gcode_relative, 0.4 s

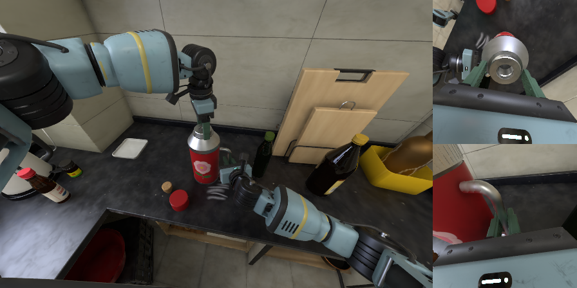R 594 -25 107, 92 25 -31, 27 -96 0, 13. L 589 68 269, 0 0 -100, 93 36 0, 75. Base. Head 3 43. Camera 190 4 573, 73 3 -68, 5 -100 0

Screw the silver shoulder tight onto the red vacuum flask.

T1 G91 G1 X0.0 Y0.0 Z0.0 A0.0 B0.0 C0.0 S0.2
T2 G91 G1 X0.0 Y0.1 Z0.0 A-0.2 B0.0 C-0.1 S30.2
